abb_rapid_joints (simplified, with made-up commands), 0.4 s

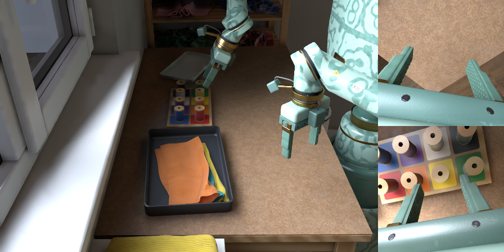R joints 87 38 -121 107 -159 72 -95, 480 -208 98, 43 -9 -90, -22 -98 -1, 55. L joints 29 46 -42 120 97 -129 31, 359 243 127, -1 0 -100, -92 -40 1, 80. Torso joints 395. Base. Camera 761 990 715, -15 -83 -54, -98 20 -3
T_ROB_R: MoveAbsJ [86.9,38.1,-121.4,107.1,-159.1,71.6,-95.1], v10, fine, tool0;
T_ROB_R: g_MoveTo 55.2;
T_ROB_L: MoveAbsJ [29.3,45.7,-42.2,120.2,97.5,-128.6,31.1], v10, fine, tool0;
T_ROB_L: g_MoveTo 79.9;
Set_torso [394.7];
Set_base [0.0,0.0,0.0];

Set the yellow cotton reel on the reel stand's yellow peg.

T_ROB_R: MoveAbsJ [91.8,41.9,-122.6,117.5,-160.5,77.5,-94.6], v150, fine, tool0;
T_ROB_R: g_MoveTo 75.3;
Set_base [0.0,-0.2,0.0];
